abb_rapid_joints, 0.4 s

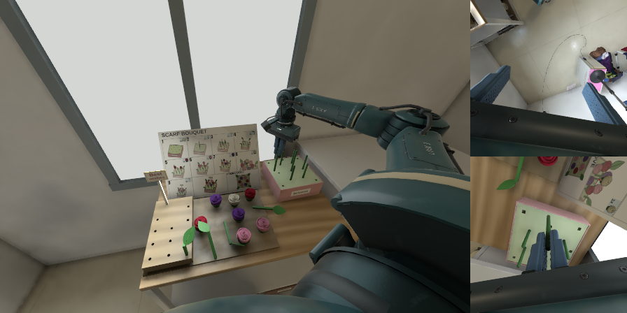R joints 86 77 -86 86 -90 90 -90, 436 -502 215, 0 1 -100, 99 15 0, 7. L joints 122 87 -89 133 115 -112 79, 268 337 359, 0 -1 -100, -48 88 -1, 110. Torso joints 412. Base. Head -36 37. Camera 100 -51 594, 65 -46 -60, -58 -81 0
T_ROB_R: MoveAbsJ [86.1,77.4,-86.0,85.8,-90.4,90.2,-90.3], vmax, fine, tool0;
T_ROB_R: g_MoveTo 6.9;
T_ROB_L: MoveAbsJ [121.6,87.3,-88.9,132.6,114.8,-112.1,78.7], vmax, fine, tool0;
T_ROB_L: g_MoveTo 110.0;
Set_torso [412.3];
Set_base [0.0,0.0,0.0];
Set_head [-35.6,37.1];

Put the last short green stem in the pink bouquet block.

T_ROB_R: MoveAbsJ [83.4,77.5,-86.2,78.9,-90.7,86.9,-96.1], vmax, fine, tool0;
T_ROB_R: g_MoveTo 0.0;
Set_base [-0.2,-0.1,0.0];
